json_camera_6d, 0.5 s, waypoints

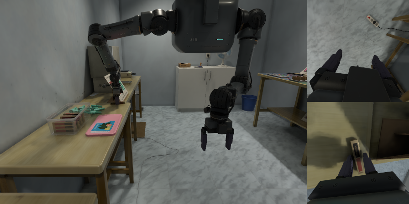R -280 -3 1350, -3 86 51, -17 -51 84, 33. L 263 186 729, 1 96 29, -100 3 -4, 94. Base. Camera 408, -1 -96 -29
{"right": {"position": [-0.280, -0.003, 1.350], "rotation": [-0.985, 0.064, -0.158, -0.168, -0.508, 0.845], "gripper": 0.033}, "left": {"position": [0.263, 0.186, 0.729], "rotation": [0.049, 0.291, -0.956, -0.999, 0.029, -0.043], "gripper": 0.094}, "base": [0.000, 0.000, 0.000]}

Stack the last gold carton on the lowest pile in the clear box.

{"right": {"position": [-0.279, -0.003, 1.350], "rotation": [-0.985, 0.063, -0.158, -0.168, -0.509, 0.845], "gripper": 0.026}, "left": {"position": [0.263, 0.186, 0.729], "rotation": [0.049, 0.291, -0.956, -0.999, 0.029, -0.043], "gripper": 0.094}, "base": [0.000, 0.000, 0.000]}
